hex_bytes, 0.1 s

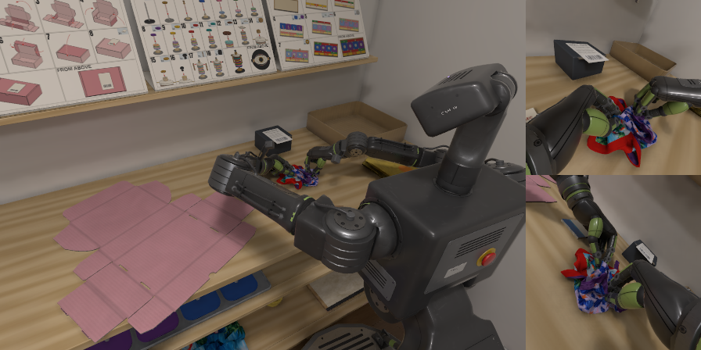R 198 696 1031, -18 98 12, -79 -22 57, 0, tips 16 39 126, 25 52 126, 8 52 128, -9 40 61, -21 40 55. L 122 691 1022, 82 57 2, 3 0 -100, 0, tips 16 -42 123, 24 -52 126, 6 -49 123, -9 -38 58, -20 -38 55. Base. Camera 1466, 1 57 82, 100 -2 0

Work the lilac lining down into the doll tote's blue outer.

800800800800800800FFF80080080080080080080080080080180B7EA7FC80F7F8800800800800800800FF0800800800800800800800800800800800800800800800800800800
